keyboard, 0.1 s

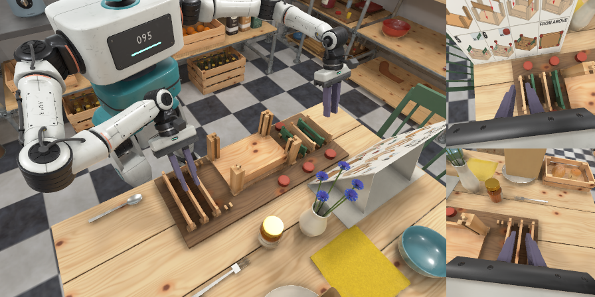R -90 666 418, 30 82 -49, -85 0 -52, 27. L 408 649 725, 18 94 -29, -85 1 -52, 27. Base. Camera 801, 1 77 64, 100 -1 0

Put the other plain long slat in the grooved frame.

R> f6
